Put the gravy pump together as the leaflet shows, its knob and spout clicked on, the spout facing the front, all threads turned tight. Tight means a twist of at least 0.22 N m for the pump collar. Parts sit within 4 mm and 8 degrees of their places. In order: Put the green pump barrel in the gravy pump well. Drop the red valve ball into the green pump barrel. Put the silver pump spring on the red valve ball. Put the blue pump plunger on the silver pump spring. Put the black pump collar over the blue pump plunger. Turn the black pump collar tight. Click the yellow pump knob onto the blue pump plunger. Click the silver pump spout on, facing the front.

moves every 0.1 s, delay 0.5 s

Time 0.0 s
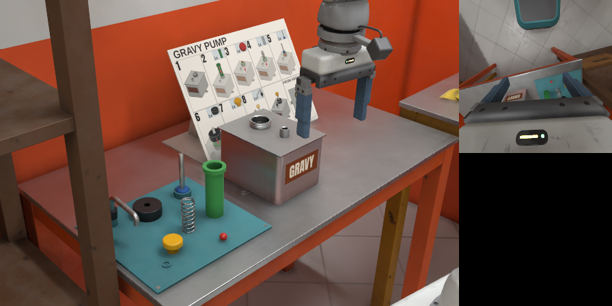C528 R540604458500600500417500444110e573493390

hold
B504500502
B513500509
B524500517
B533501526
B537501532
B534501533
B526501529
B515502520
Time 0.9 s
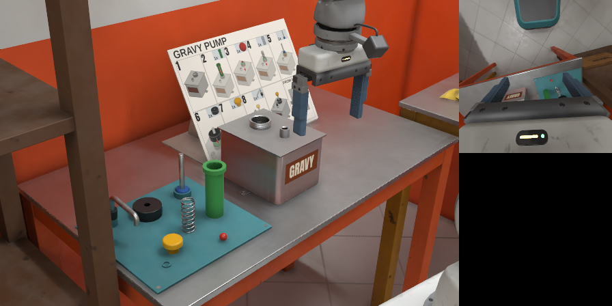C528 R537604461500600500417500444110e572493392

hold
hold
hold
hold
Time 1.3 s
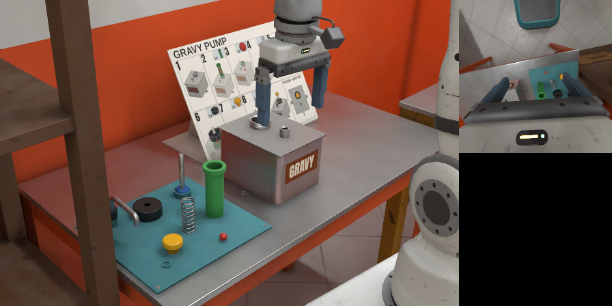C528 R523604470500600499421500439110e562493403

hold
hold
hold
hold
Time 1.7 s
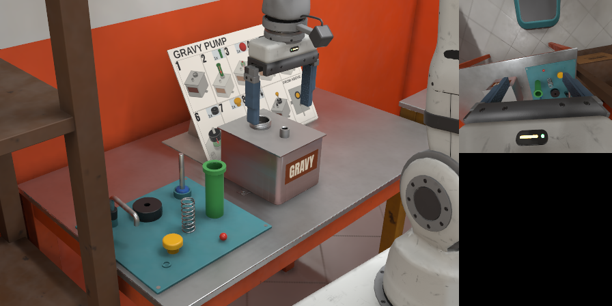C528 R520604471500600500422500437110e559493406

R496506506500500500460 B500500500
R492513512500500500460
R486521520500499500460
R482526525500498500468
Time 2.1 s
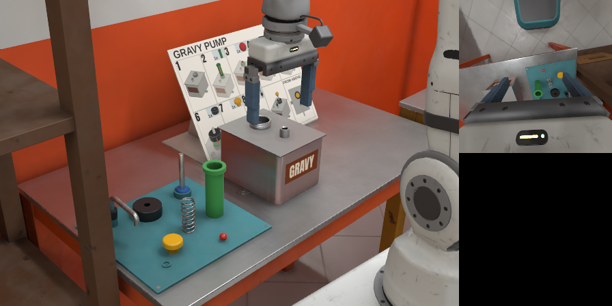C528 R520604471500600500422500437110e559493406

R479530529500498500500
R478532531500498500500
R478533531501497501500
R478533530501497501500
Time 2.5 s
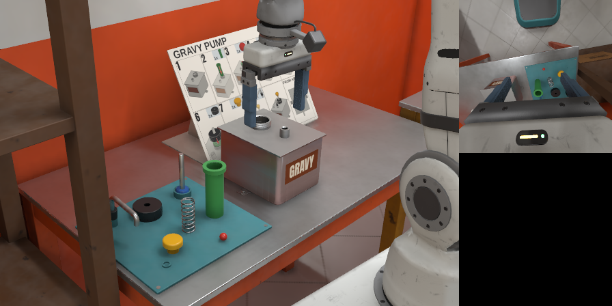C528 R517608475500600500422500437097e557494410

R478532530501498500500
R478532531501498500500
R479531530500498501500
R481528528500498501500
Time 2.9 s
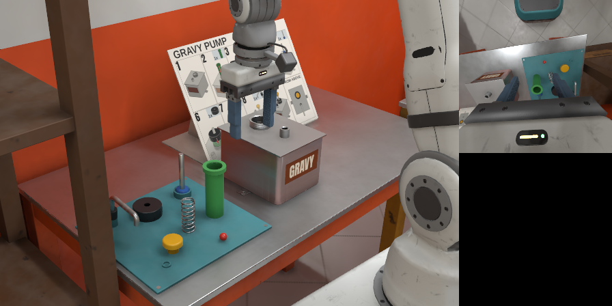C528 R508621487501600499424500434069e546500426

R485522522
R490515514501499500500
R495507507
hold
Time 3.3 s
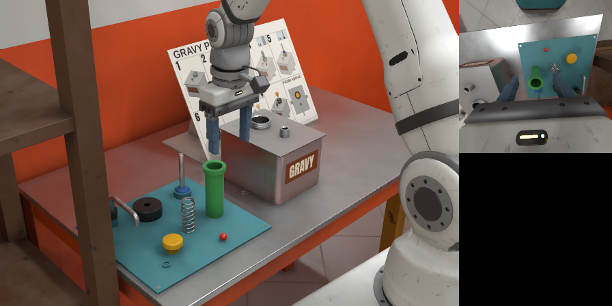C528 R497635500501600500427500432069e536511442

hold
hold
hold
R500507499
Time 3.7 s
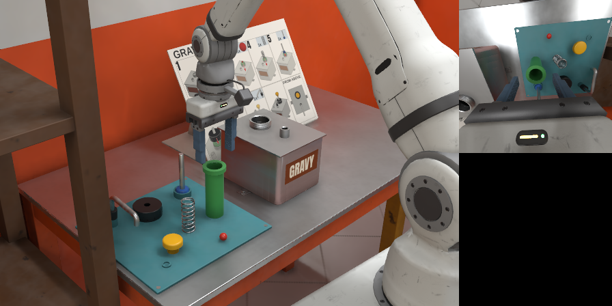C528 R491644508500600500428500430069e529521452

R499514499
R499517499
R500515500
R501509499
hold
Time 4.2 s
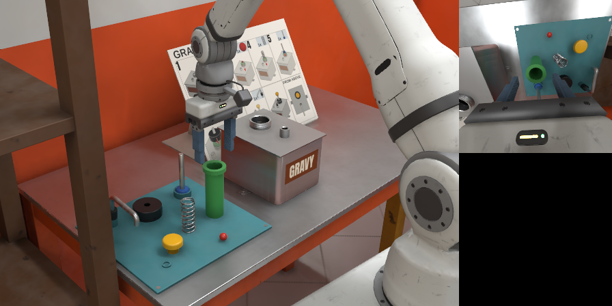C528 R491644508500600500428500430069e529522452

hold
hold
hold
R500500500500500500474
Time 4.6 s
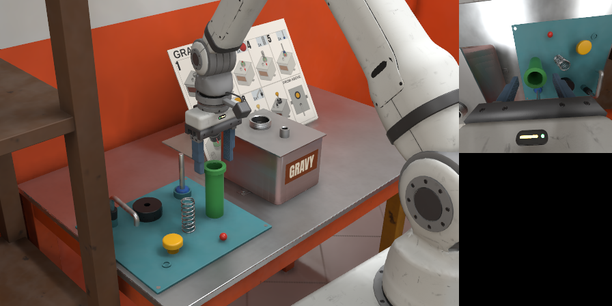C528 R491651508500600500428500430069e527525455

hold
hold
hold
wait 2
R500498500
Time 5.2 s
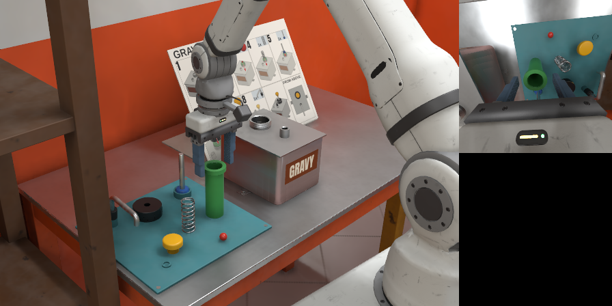C528 R491652508500600500428500430069e527525455

R500491501
R501482502
R504470505
R507460511
R512455518
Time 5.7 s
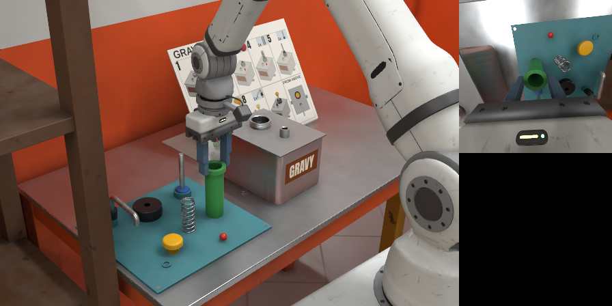C528 R491652508500600500428500430048e527526455

R515455525
R518459529
R520462532
R522466535
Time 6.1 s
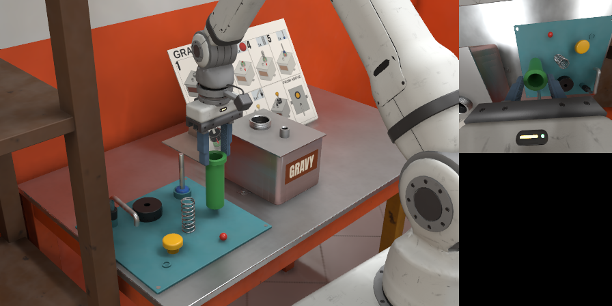C528 R491644509500600500428500430048e529522453

R524470538
R526477541
R527485542
R525496541
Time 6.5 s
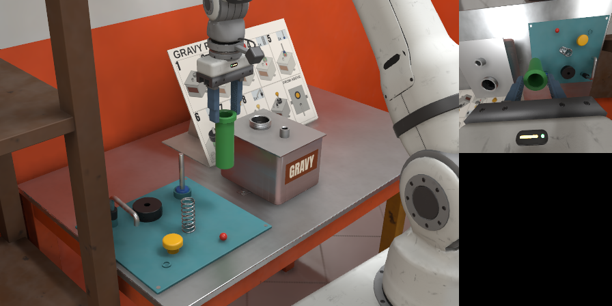C528 R497625519500600500428500430048e536517451

R522504536
R516508526
R510508515
R505505506
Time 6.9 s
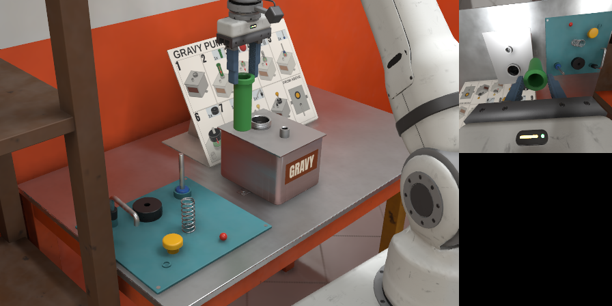C528 R507612536500600500428500430048e541520457

hold
hold
hold
hold
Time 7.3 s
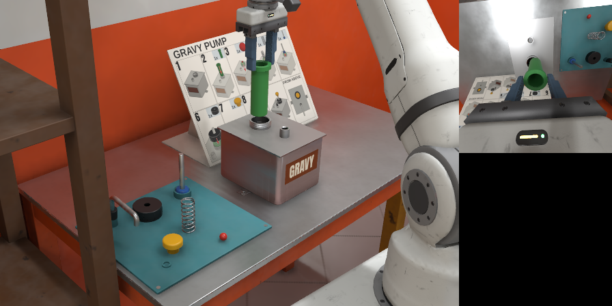C528 R515612551500600499428500430048e544529467

R499504500
R498510499
R498514499
R499516499
R500524499
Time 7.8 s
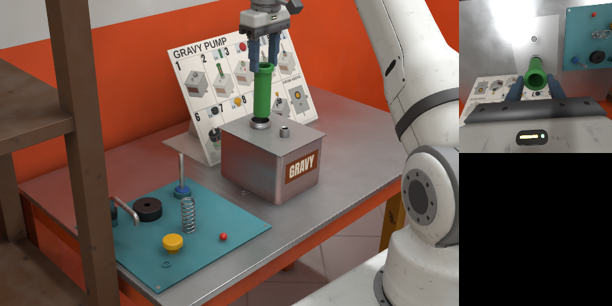C528 R517614553500600500428500430048e544531468

R500531500
R500534500
R501535499
R501532500
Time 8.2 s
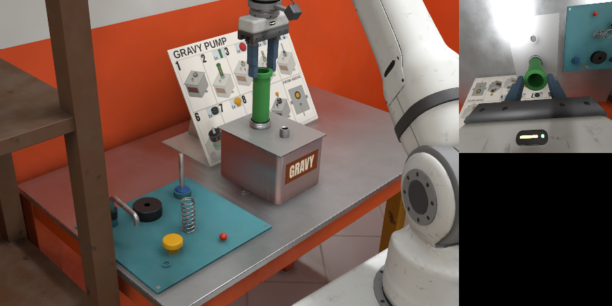C528 R516617553500600500428500430048e544532469

R500529500
R500521500
R500512499
hold
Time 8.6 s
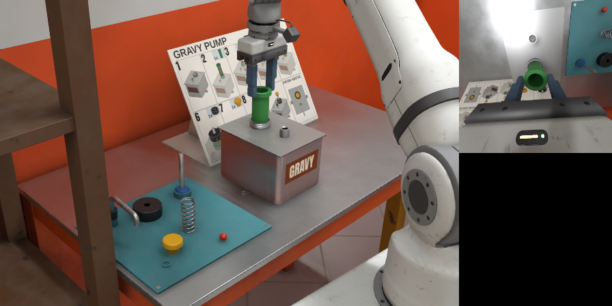C528 R516630553500600500428500430048e543536472

R500500500
R500500500
hold
R500500499500500500510
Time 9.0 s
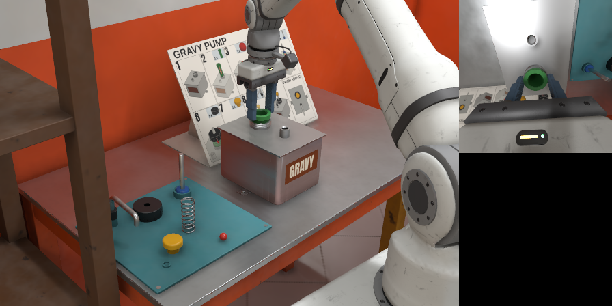C528 R516643553500600500428500430048e542542475

hold
hold
hold
R500498500
R500491499
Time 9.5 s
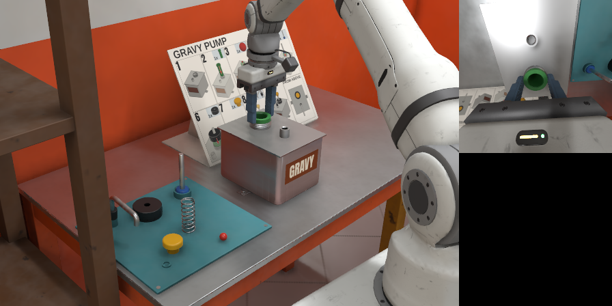C528 R516644553500600500428500430048e542542475

R499484495
R493482480
R487486464
R484495453
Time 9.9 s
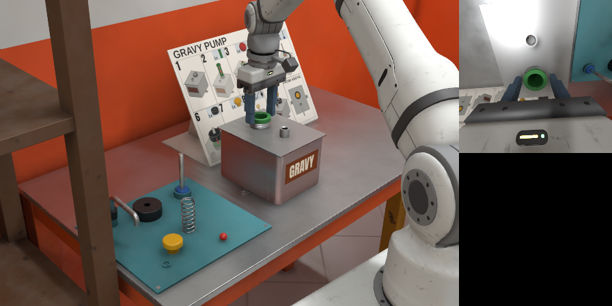C528 R516644553500600500428500430058e542542475

R483504449
R482511449
R482515450
R483519451
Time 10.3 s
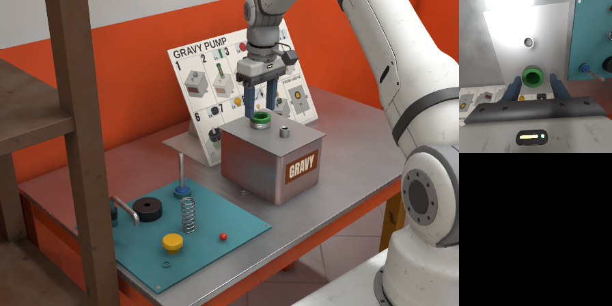C528 R515640551500600500428500430058e542537472

R484523453
R484527455
R485529456
R486533458
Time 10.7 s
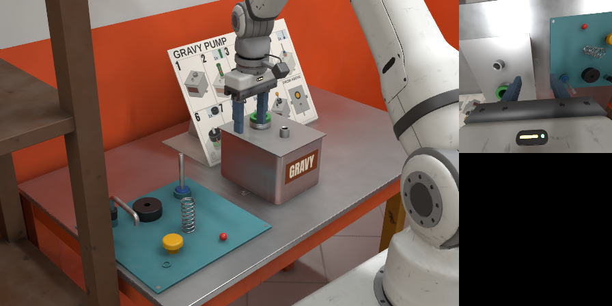C528 R508640528500600500428500430058e538525460

R487535462
R489534468
R491529474
R495520483
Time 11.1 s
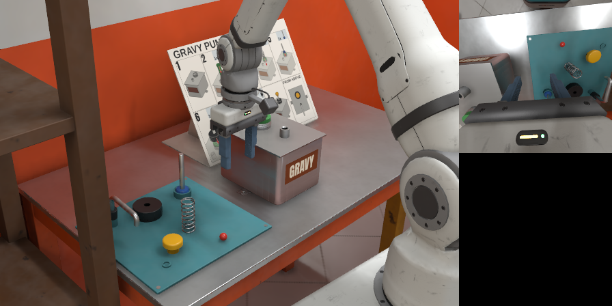C528 R503648509500600500428500430058e533521454

R497512491
R499506496
hold
R500499500
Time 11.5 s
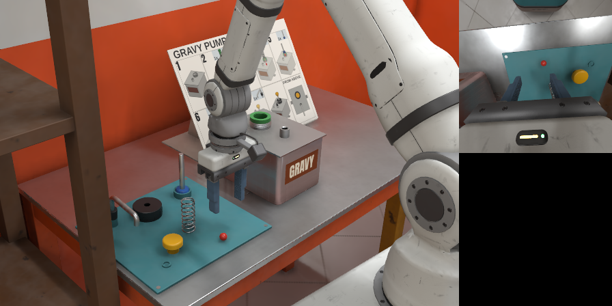C528 R497665490500600500428500430058e524525453

hold
hold
hold
R500507501500500500478
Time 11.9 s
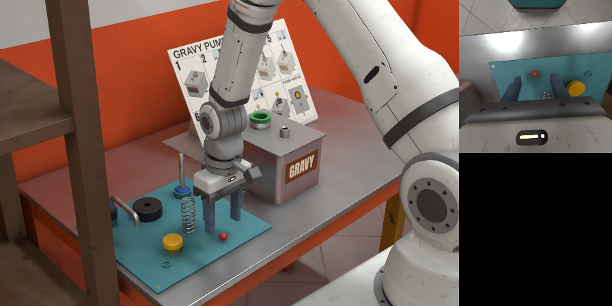C528 R496671485500600500428500430058e521529454

R501515501
R501518501
R500516500
R500509499
hold
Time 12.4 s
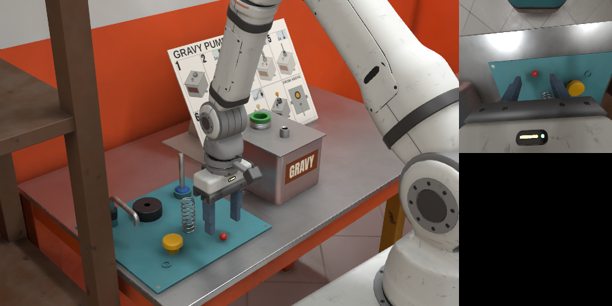C528 R496671485500600500428500430058e521529454

R500500500
hold
R500500500500500500477
hold
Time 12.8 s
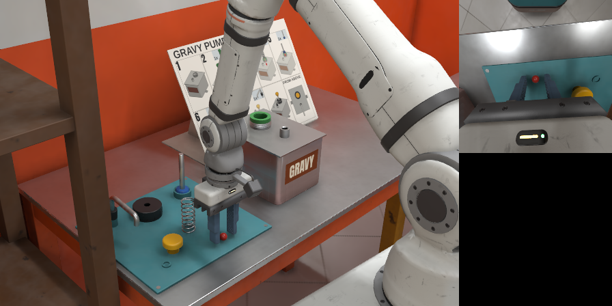C528 R496678485500600500428500430036e518534457

hold
hold
hold
hold
R500498500
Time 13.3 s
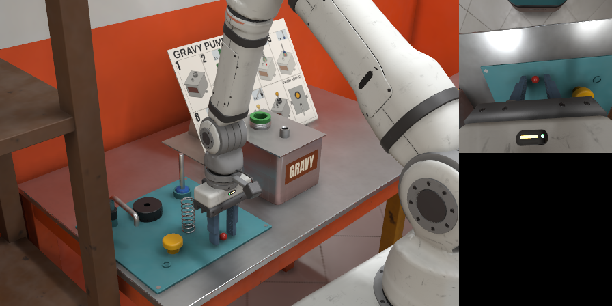C528 R496679485500600500428500430036e518534458

R500491501
R501482503
R504470511
R507461520
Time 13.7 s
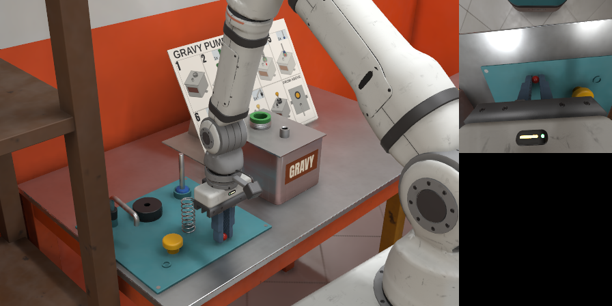C528 R496679485500600500428500430015e518534458

R510459529
R513461535
R514465540
R515468543
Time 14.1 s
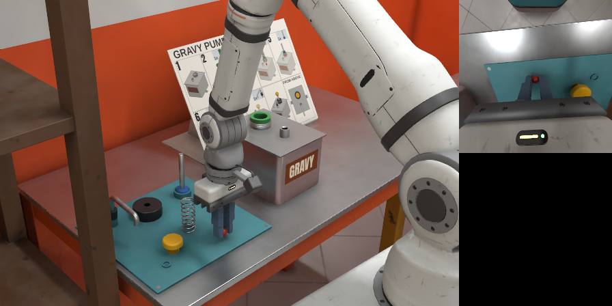C528 R496676485500600500428500430015e520531456

R516472545
R516474546
R516478548
R517481549
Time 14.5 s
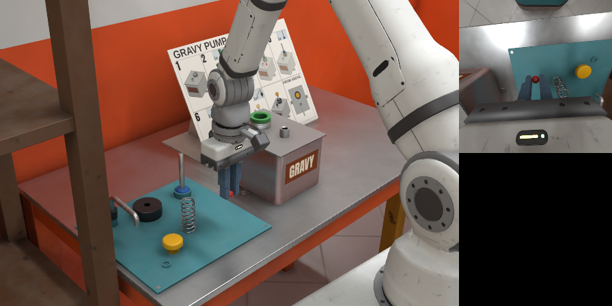C528 R499658497500600500428500430015e529523454

R518485550
R518490550
R517496549
R515502545
